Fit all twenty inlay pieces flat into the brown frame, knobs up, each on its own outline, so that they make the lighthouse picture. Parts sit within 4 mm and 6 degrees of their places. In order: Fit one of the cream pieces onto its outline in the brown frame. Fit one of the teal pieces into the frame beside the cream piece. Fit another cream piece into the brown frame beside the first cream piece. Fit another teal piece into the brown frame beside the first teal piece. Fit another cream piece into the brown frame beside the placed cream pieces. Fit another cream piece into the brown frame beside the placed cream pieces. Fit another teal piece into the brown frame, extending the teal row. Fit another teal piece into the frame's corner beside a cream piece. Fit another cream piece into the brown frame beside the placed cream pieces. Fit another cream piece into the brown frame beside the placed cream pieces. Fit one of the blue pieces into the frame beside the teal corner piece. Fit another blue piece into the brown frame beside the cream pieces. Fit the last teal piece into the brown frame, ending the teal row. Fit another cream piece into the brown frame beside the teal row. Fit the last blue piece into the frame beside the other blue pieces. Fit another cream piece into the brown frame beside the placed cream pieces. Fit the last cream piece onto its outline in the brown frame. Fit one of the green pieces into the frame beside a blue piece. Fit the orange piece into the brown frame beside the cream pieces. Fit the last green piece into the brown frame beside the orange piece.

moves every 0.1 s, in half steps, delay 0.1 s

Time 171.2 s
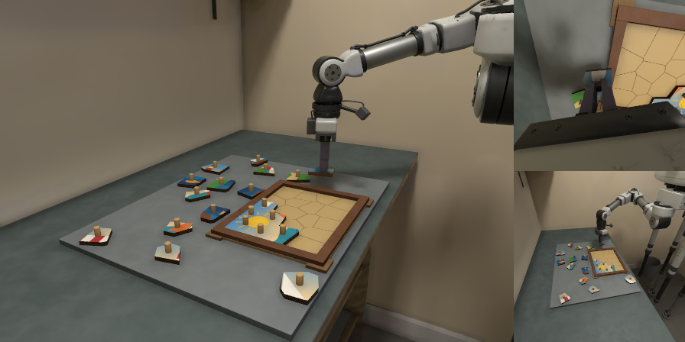C520 R540580464500600501476501403010e627497464

R471500484500542500500e471494511
R471500484499542501500e472496509
R473500485500542500500
R473500485500542500500
R471500484500542500500
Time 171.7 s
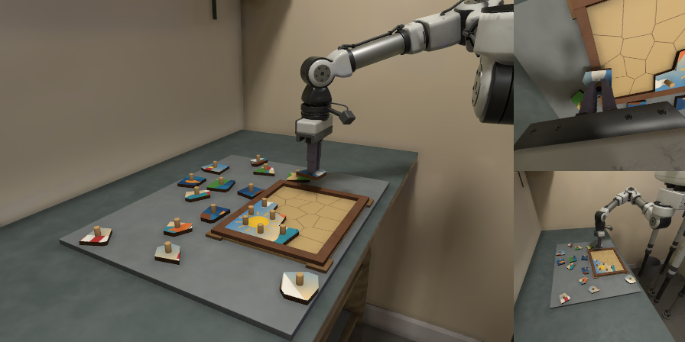C520 R533580460501600500443501418010e619495466

R471500484500542500500
R473500482500542500500e468490505
R473500482500542500500
R471500484501542501500
R471500484500542500500
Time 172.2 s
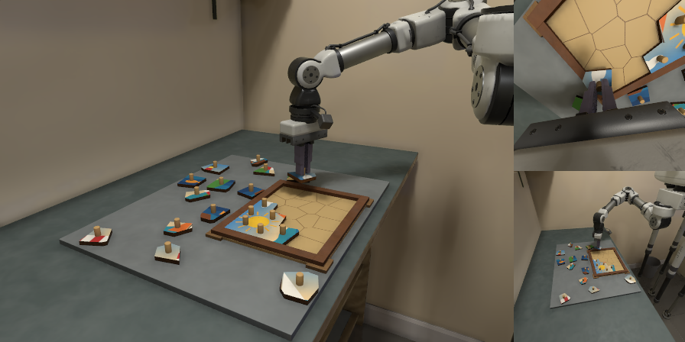C520 R526580456501600501417501444010e611494468

R471500484499542501500
R471500484499542501500
R471500484500544500500e468490502
R471500484500542500500
R471500484500542500500
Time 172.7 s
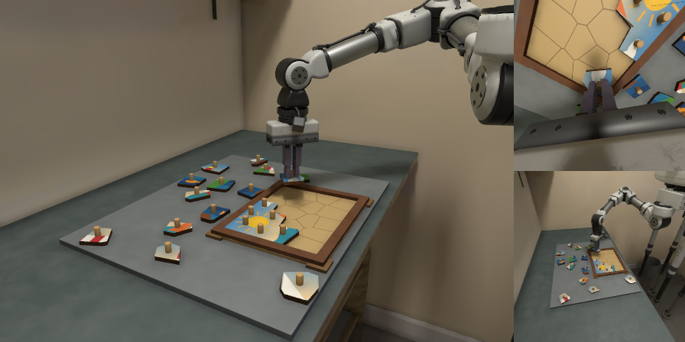C520 R519580452501600500402501478010e603493468

R473500485500542500500
R473500485500542500500
R474500484500542500500
R476500485501542501500e479522508
R480504489501540501500e483528509
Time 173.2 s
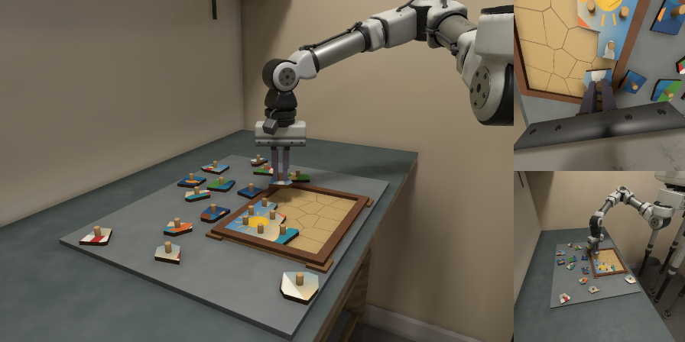C520 R512580448501600501401501515010e596494469

R486510492500536500500e486520506
R491518495500526500500
R497522497500516500500
R499522499
R500520500
